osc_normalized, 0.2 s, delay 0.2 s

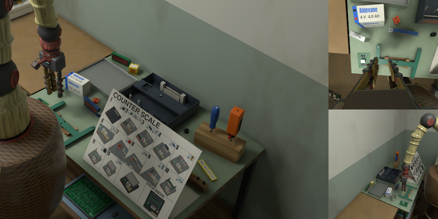R 425 65 122, 0 -2 -100, -25 -97 2, 32. Base. Camera -845 -790 1367, 72 22 -66, 36 -93 8

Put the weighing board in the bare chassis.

[0.007, 0.232, -0.132, 0.001, 0.004, -0.033, 0.51, 0.000, 0.000, 0.000]
